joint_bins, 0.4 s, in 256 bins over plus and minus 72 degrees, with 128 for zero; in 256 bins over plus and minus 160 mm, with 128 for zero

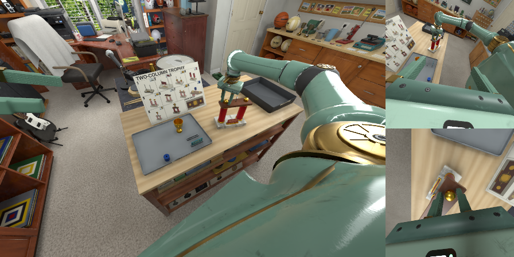R joints 77 69 -79 74 116 -99 103, 473 -524 185, 1 1 -100, 93 38 2, 32. L joints 74 38 -42 101 -81 88 -55, 429 57 487, -17 -91 -37, -98 12 15, 110. Torso joints 405. Camera 108 -45 619, 54 -38 -76, -58 -82 0

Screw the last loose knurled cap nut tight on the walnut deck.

128 128 129 128 128 126 49 75 129 128 128 128 128 128 128 255 126
